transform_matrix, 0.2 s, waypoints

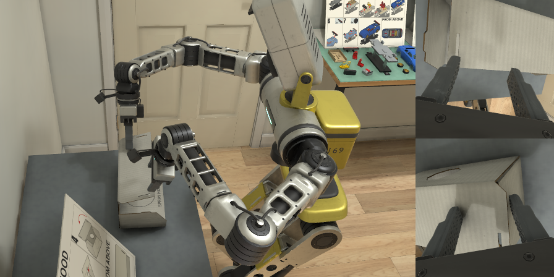R 499 -82 126, -1 43 -90, 2 -90 -43, 58. L 435 117 182, 25 -31 -92, -3 -95 32, 58. Base. Camera 464 980 1068, -14 -74 -65, -99 11 9
right matrix: 1.000 0.017 -0.010 0.499 0.020 -0.904 0.426 -0.082 -0.002 -0.426 -0.905 0.126; gripper: 0.058
left matrix: 0.967 -0.025 0.253 0.435 0.057 -0.948 -0.313 0.117 0.248 0.317 -0.915 0.182; gripper: 0.058
base: 0.000 0.000 0.000

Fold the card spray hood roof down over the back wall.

right matrix: 1.000 0.017 -0.010 0.499 0.020 -0.906 0.423 -0.083 -0.002 -0.423 -0.906 0.125
left matrix: 0.991 -0.009 0.134 0.461 0.041 -0.931 -0.364 0.153 0.128 0.366 -0.922 0.164
